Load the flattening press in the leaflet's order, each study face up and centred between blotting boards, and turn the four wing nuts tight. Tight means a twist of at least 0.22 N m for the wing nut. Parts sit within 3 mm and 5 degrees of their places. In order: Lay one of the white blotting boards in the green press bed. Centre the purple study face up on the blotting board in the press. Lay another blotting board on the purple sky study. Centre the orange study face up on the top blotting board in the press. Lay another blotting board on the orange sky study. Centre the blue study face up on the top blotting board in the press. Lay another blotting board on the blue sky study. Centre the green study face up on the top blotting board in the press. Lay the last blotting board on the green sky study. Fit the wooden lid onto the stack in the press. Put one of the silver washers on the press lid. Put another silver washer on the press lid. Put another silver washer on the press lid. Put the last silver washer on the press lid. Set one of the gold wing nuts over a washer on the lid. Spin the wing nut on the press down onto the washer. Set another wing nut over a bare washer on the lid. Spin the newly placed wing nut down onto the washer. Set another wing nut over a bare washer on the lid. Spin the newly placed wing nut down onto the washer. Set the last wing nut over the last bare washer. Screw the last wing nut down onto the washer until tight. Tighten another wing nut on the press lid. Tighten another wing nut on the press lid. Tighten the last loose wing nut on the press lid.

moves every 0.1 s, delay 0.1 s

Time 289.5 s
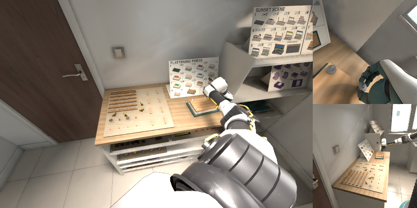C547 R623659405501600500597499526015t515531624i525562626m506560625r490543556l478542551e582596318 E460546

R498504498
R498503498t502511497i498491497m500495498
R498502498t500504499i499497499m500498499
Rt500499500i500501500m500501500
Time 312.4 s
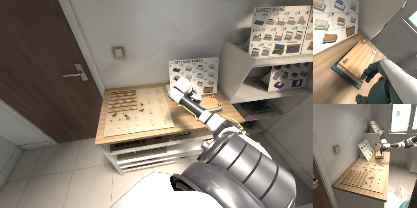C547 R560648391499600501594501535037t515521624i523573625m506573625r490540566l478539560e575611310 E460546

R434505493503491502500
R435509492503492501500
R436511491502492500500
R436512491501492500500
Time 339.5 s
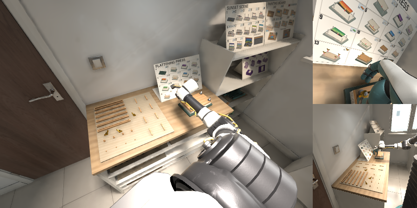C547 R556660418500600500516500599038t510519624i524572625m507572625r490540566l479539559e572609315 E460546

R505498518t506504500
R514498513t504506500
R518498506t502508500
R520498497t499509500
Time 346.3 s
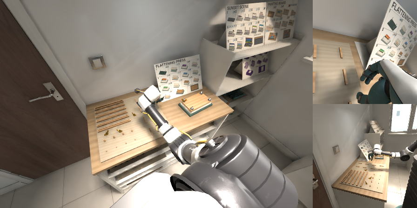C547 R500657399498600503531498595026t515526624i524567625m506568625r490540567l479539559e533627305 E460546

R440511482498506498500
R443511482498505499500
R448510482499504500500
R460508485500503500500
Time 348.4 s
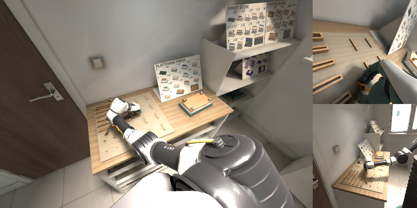C547 R465673389500600500557500582026t515526624i524567625m506568625r490540567l479539559e496616302 E460546

Rt500503500i500496500m500495500
Rt500503500i500496500m500495500
Ri500496500m500495500
Rt499503500i500496500m500495500
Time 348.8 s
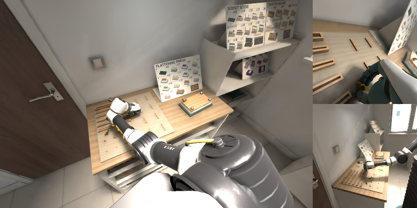C547 R465673389500600500557500582017t516530624i524562625m506562625r490540567l479539559e496616302 E460546

Rt499503500i500496500m500495500
Rt500503500i500496500m500495500
Rt500499500i500495500m500500499
Ri500497500m500501499
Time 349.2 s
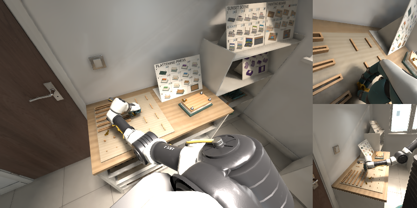C547 R465673389500600500557500582011t515532624i524558625m506557626r490540567l479539559e496616302 E460546

Rt501509498i499497499m500496498r500500499
Rt502517495i498495497m500491497r500500497l501501498
Rt501513496i499496498m500493498
Rt501514496i499494498r500500497l501500497
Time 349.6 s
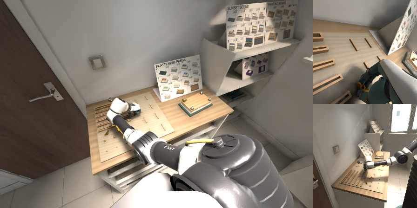C547 R465673389500600500557500582008t515533624i523556625m507556625r490540565l479539559e496616302 E460546

Ri499493497m499493497r500500497l500500498
Rt500514496r500500497l500500498
Rr500500497l500500498
Rt500515495r500500497l500501498
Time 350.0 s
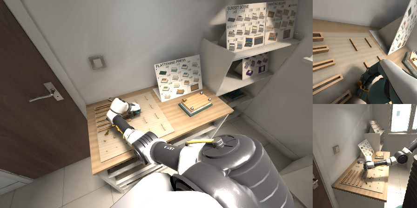C547 R465673389500600500557500582007t516534624i524556625m506555625r490540562l479539555e496616302 E460546

Rm499493497l500501498
R500496499i498492497m499492496r500501497l500501498
R500491499t500516494l500501498
R505485499
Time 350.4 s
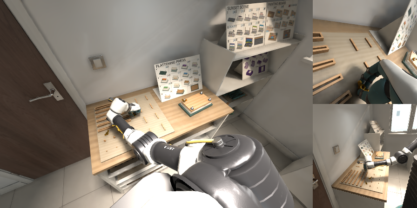C547 R465673389500600500557500582007t516534624i524556625m506555625r490540558l478540553e496616302 E460546

R514478501502499500500r500501499l500501499
R530476502503496499500
R547477504505493498500r499501499
R559481505507491497500
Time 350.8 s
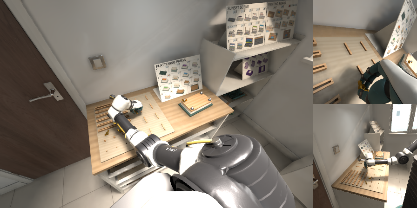C547 R469667390500600502557499582006t516534624i524556625m505555625r490541557l478542551e501620300 E460546

R565483506509490496500
R567484506509489497500t499516495i498491497m500492496r500502499
R568484505509489497500t499518493i498490496m500491495
R567483505508489496500
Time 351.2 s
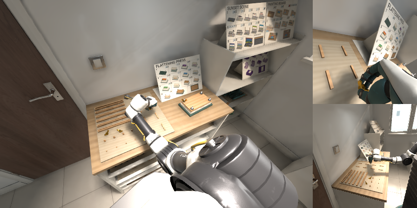C547 R497659393503599513543487589006t516534624i524556625m506555625r490542556l478542551e523630295 E460546

R564484505508490496500
R552486504506492496500
R538490502504494496500
R522493501502496497500
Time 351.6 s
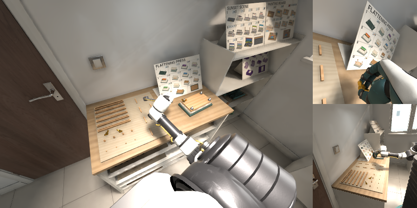C547 R522653396506597525529475592006t515534623i524556625m506555625r490543555l478542551e555629294 E460546

hold
hold
R499498500
hold
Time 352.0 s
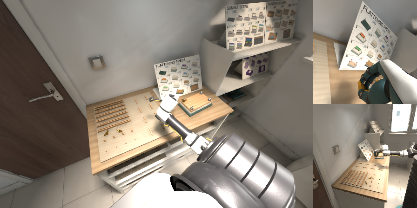C547 R528652396507596526525473593006t515534623i524556625m506555625r490543555l478542551e563627295 E460546

B500498498
B501491494
B502482487
B502472480
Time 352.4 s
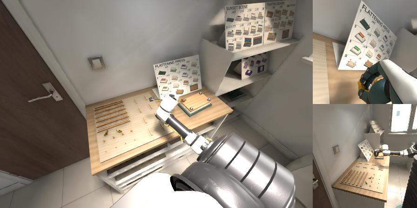C547 R529651397507596527525472593006t515534623i524556625m506555625r490543555l478542551e564626296 E460546

R501501502500500501500 B502464474
R501500501 B502457470
B503453466
B503450464
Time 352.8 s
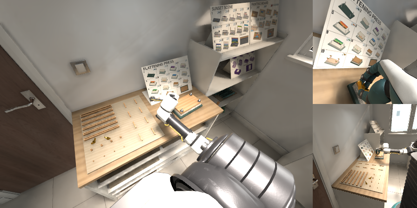C547 R529652397507596527525473593006t515534623i524556625m506555625r490543555l478542551e564626295 E460546

B503449463
B503451464
B503454466
B502460471
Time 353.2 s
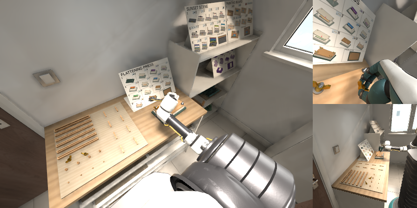C547 R528652396507596526525473593006t515534623i524556625m506555625r490543555l478542551e566626295 E460546

B502467476
B501475482
B501484489
hold
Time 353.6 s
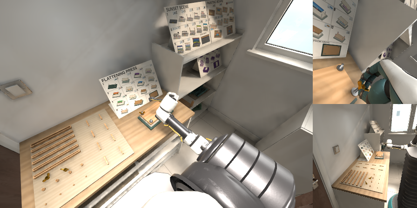C547 R527652396506596526525473593006t515534623i524556625m506555625r490543555l478542551e563627294 E460546

hold
hold
Rt501518494m500490495
R502500501
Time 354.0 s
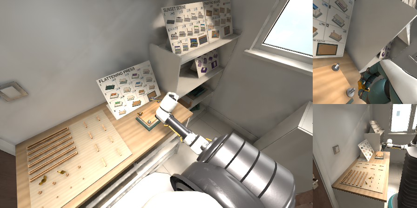C547 R527651396507596527525473593006t515534623i524556625m506555625r490543555l478542551e563627294 E460546

hold
hold
hold
hold
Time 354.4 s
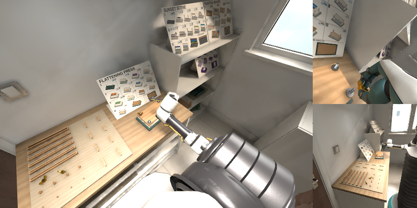C547 R528652397507596527525473593006t514534624i524555625m507554624r490543555l478542551e563626295 E460546

R496500499500494500500t502519493
R494503499500489499500
R494506498500488499500
R494507498500490500500
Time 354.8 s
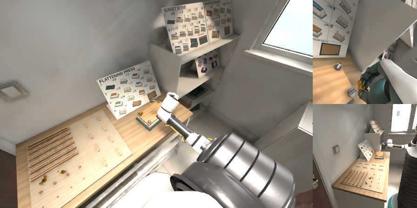C547 R527652397505596527521473594006t515534624i524555625m507554624r490543555l478542551e566626294 E460546

R496505499501494500500
R498503501500498500500
R499502502498500500500
R500500503496500501500
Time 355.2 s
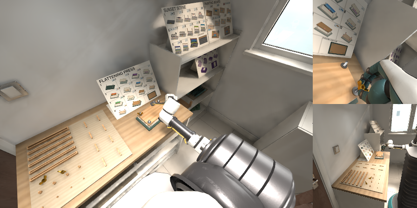C547 R525655396503596528509472596006t515534624i524555625m507554625r490543555l478542551e567626293 E460546

R500500503492500501500
R500500503489500501500
R499500503487500501500t503519493i498492497
R499500503487500501500
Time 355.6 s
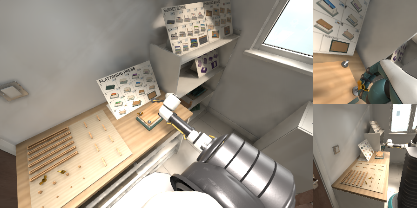C547 R526656398502598518510482598006t515534624i524555625m507555625r490543555l478542551e566624298 E460546

R499501502489500501500
R499499501492500501500
R499499500495500501500
hold
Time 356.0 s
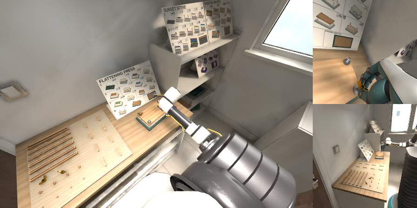C547 R526657398500600502510498599006t516534624i524556625m507555625r490543555l478542551e564621303 E460546

hold
hold
R498501499
R498504499t502518494i497491497m498489494
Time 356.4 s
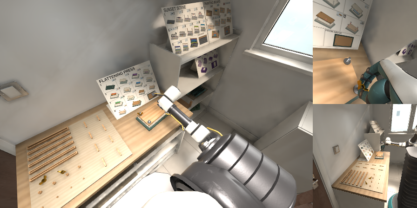C547 R526657398500600500510500600006t516534624i524556625m507555625r490543555l478542551e564621304 E460546

R498505499
R499505499
R499503499
Rt501514495i499492497m500493496
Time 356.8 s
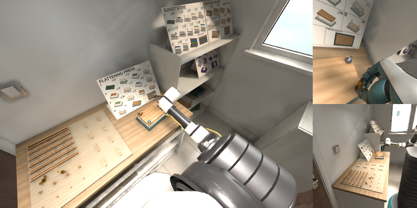C547 R526659398500600500510500600006t516534624i523557625m506554624r490543555l478542551e563622304 E460546

R499499499t500505499i500497499m500497499
Rt500499500i500501500m500501500
Rt500497500i500503500m500503500
Rt500495500i500505500m500505500
Rt500487500i501515500m500514500r500498504l501498503
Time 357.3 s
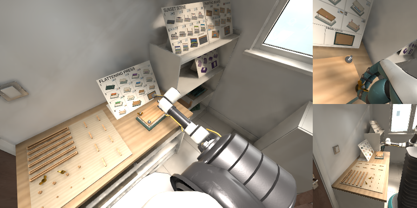C547 R526660398500600500510500600010t516532624i523559626m506556625r490543555l478542551e563622303 E460546

Rt499491500i500513500m500517500l500499503
Ri500508500m500512501r500498507l500498505
Rm500504501r500500504
Rr500500504
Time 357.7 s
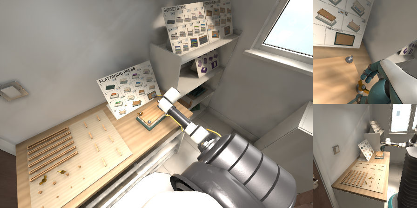C547 R526660398500600500510500600036t515522624i524572626m506572625r490541560l478540555e563622303 E460546

Rm500499500l501500502
Rr500500502
Rr500500502l501500502
hold
Rr500499501l500500501
R498498500
R492498505
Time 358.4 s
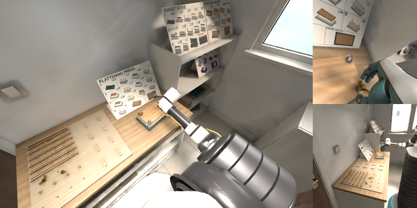C547 R526660398500600500510500600036t515521624i524572626m506572625r490541566l479539559e563622303 E460546

R486498511
R487498516
R492499518
R502499518
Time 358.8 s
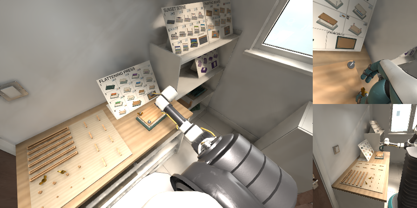C547 R522660402500600500510500600036t515521624i524572626m506572625r490540566l478539559e556623306 E460546

R510498515
R517498510501500499500t500503500
R520498503t499504500
R519498494t498505500
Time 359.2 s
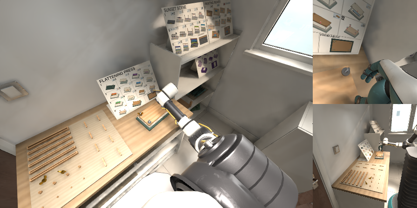C547 R525660408500600500510500600039t517518625i524572626m506572625r490540566l478539559e555621310 E460546

R516498487t496504500
R510499481t494503500
R503500478t493500500
R494500479t493496500
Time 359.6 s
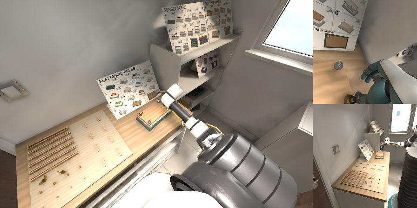C547 R531659405500600501510499599030t518527624i524572626m506572625r490540566l478539559e564619307 E460546

R486500483t497494500
R480499491t500493500
R478499500t502494500
R482498510t503496501
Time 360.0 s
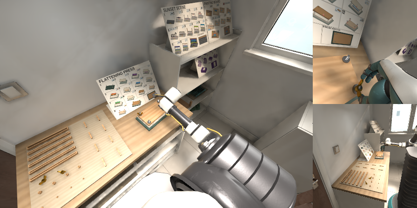C547 R526660399500600500510500600034t510523624i524572626m506572625r490540566l478539559e562622304 E460546

R487498516t505499501
R496498519t506501501
R503499519t506504500
R512498514t505506500
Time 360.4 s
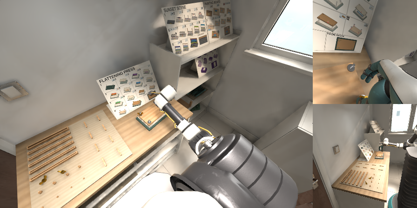C547 R522660405500600500510500600042t513516625i524572626m506572625r490540566l478539559e554623308 E460546

R517498509t502508499
R520498500t500509499
R519498492
R515499484t496506499
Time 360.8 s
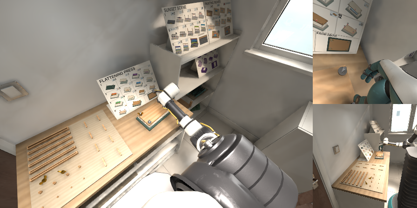C547 R527660409500600500510500600037t520520625i524572626m506572625r490540566l478539559e557620310 E460546

R509499480t493503499
R500500478t492499500
R493500479t491493501
R485501485t494491501
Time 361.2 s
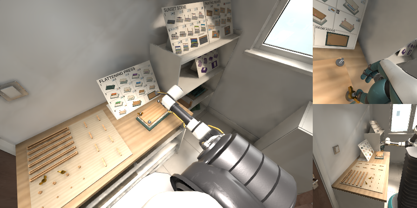C547 R531660403500600501510499599026t519531623i524572626m506572625r490540566l478539559e565620306 E460546

R480500493t498490501
R479499503t501492501
R482499510t503494501
R489499516t505497501
